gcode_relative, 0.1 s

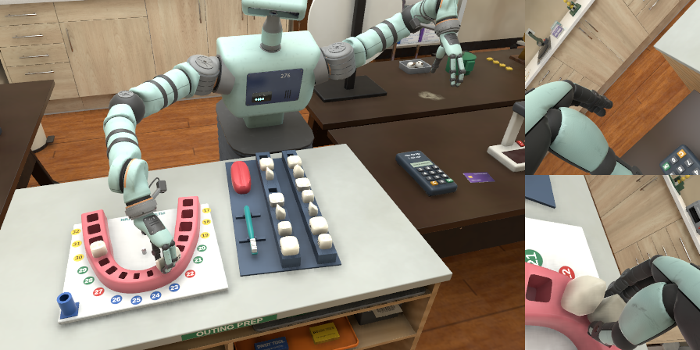R 700 -413 61, 8 -11 -99, 87 49 2, 22, tips 13 21 104, 18 56 105, 4 56 105. L 418 414 293, 0 0 -100, -100 0 0, 81, tips 13 10 103, 18 -89 104, 3 -90 105. Base. Camera 1347 -363 733, -79 21 -58, 26 97 0

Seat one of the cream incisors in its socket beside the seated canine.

T1 G91 G1 X-0.5 Y0.1 Z10.0 A0.0 B0.0 C0.0 S28.6
T1 M100 (thumb) 0.0 -2.4 0.0
T1 M100 (index) 0.0 2.1 0.0
T1 M100 (middle) 0.0 2.7 0.0
T2 G91 G1 X0.0 Y-0.3 Z0.1
